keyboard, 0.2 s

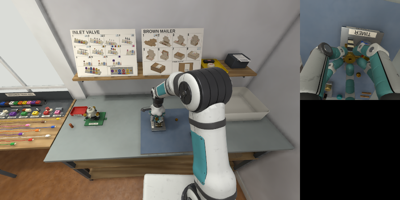R 50 712 523, 0 100 0, 67 0 74, 28, tips 0 -22 147, 21 -7 147, 13 18 147, -13 18 147, -21 -7 147. Base. Camera 857, 0 71 71, 100 0 0

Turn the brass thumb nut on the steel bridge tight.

> q22
